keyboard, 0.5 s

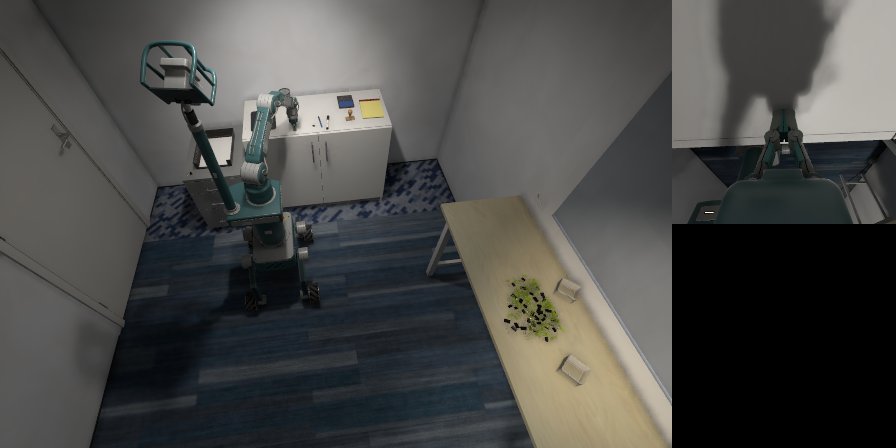R -307 1425 1816, 0 100 0, 99 0 11, 0. Base. Camera 2236, -2 81 59, 100 2 0

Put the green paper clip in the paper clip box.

> r5 s12
